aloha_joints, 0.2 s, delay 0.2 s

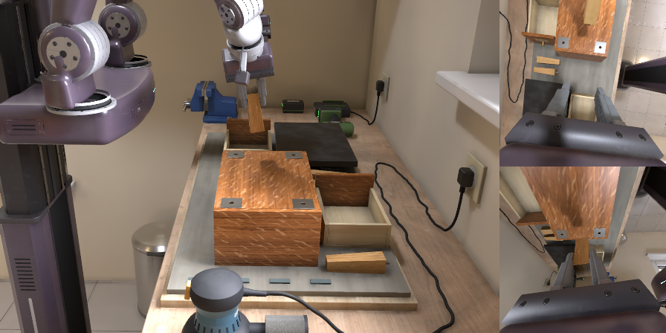R joints 4 11 12 122 47 39 -138, 394 -107 306, 11 45 -88, -99 -5 -15, 28. L joints 0 7 14 117 31 41 63, 395 111 325, 8 -34 -94, -99 4 -10, 48. Torso joints 879. Base. Camera 390 -1136 589, 0 92 -39, 100 1 1
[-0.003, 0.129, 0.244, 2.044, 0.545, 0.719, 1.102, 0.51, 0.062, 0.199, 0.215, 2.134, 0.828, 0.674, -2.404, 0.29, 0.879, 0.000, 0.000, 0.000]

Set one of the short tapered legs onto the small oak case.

[-0.098, 0.143, 0.199, 2.055, 0.116, 0.727, 1.567, 0.51, 0.171, 0.218, 0.184, 2.169, 0.337, 0.580, -2.066, 0.19, 0.879, 0.000, 0.000, 0.000]
